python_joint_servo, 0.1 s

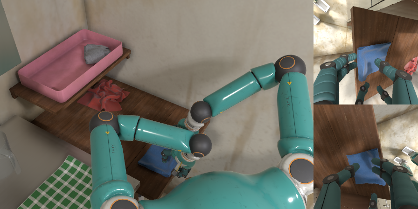R joints 125 54 -111 123 -103 49 70, 450 -62 900, 29 17 -94, -82 -46 -34, 28, tips 0 -23 145, 12 21 146, -12 22 146. L joints 105 24 -84 119 -111 104 158, 364 -4 887, 40 23 -89, 66 60 45, 40, tips 0 29 146, 12 -28 146, -12 -28 146. Torso joints 443. Base. Camera -285 261 1848, 70 -22 -68, -29 -96 2
right.servo_j([2.182, 0.950, -1.936, 2.140, -1.804, 0.846, 1.227])
right.gripper.move(0.028)
right.move_thumb(0.000, -0.023, 0.145)
right.move_index(0.012, 0.021, 0.146)
right.move_middle(-0.012, 0.022, 0.146)
left.servo_j([1.836, 0.413, -1.463, 2.082, -1.932, 1.822, 2.761])
left.gripper.move(0.040)
left.move_thumb(0.000, 0.029, 0.146)
left.move_index(0.012, -0.028, 0.146)
left.move_middle(-0.012, -0.028, 0.146)
torso.move(0.443)
base.move(0.000, 0.000, 0.000)

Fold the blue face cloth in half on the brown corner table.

right.servo_j([2.206, 0.881, -1.915, 2.044, -1.666, 0.908, 1.352])
right.move_thumb(0.000, -0.024, 0.145)
right.move_middle(-0.012, 0.021, 0.146)
left.servo_j([1.879, 0.411, -1.491, 2.083, -1.896, 1.800, 2.783])
left.move_thumb(0.000, 0.030, 0.146)
left.move_index(0.012, -0.029, 0.146)
left.move_middle(-0.012, -0.027, 0.146)
torso.move(0.442)
